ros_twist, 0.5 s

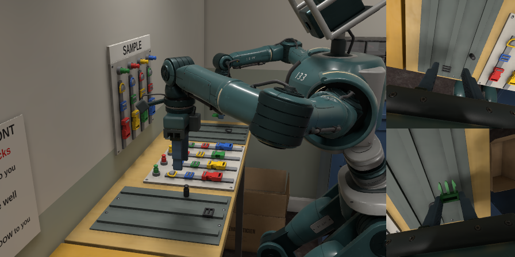R 393 -359 57, 0 0 -100, 0 -100 0, 33. L 387 305 140, 0 0 -100, 1 -100 0, 46. Base. Camera 170 1119 503, 21 -92 -32, -98 -22 -1

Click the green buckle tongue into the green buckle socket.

right_twist: {linear: {x: -0.072, y: 0.222, z: 0.006}, angular: {x: 0.00, y: 0.00, z: 0.00}}
right_gripper: {position: 0.022}
left_twist: {linear: {x: 0.000, y: 0.000, z: 0.000}, angular: {x: 0.00, y: 0.00, z: 0.00}}
left_gripper: {position: 0.046}
cmd_vel: {linear: {x: 0.000, y: 0.000}, angular: {z: 0.000}}
